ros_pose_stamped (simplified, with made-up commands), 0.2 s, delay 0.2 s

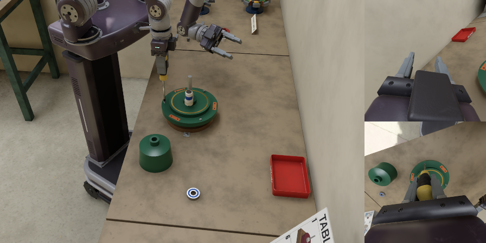R 328 -90 219, 0 1 -100, -41 91 1, 30. L 462 164 214, 100 -6 -7, -9 -76 -64, 56. Base. Camera 1015 -925 944, -44 60 -67, 81 58 -1
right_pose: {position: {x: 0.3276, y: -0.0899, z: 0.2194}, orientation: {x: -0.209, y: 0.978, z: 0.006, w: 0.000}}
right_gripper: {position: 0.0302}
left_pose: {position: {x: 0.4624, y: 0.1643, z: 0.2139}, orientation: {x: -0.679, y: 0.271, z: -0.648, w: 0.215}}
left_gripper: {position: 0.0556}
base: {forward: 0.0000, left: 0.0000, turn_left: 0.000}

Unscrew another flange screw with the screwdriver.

right_pose: {position: {x: 0.3281, y: -0.0912, z: 0.2158}, orientation: {x: -0.632, y: 0.775, z: 0.006, w: 0.001}}
right_gripper: {position: 0.0205}
left_pose: {position: {x: 0.4626, y: 0.1643, z: 0.2139}, orientation: {x: -0.679, y: 0.271, z: -0.648, w: 0.215}}
base: {forward: 0.0000, left: 0.0001, turn_left: 0.000}
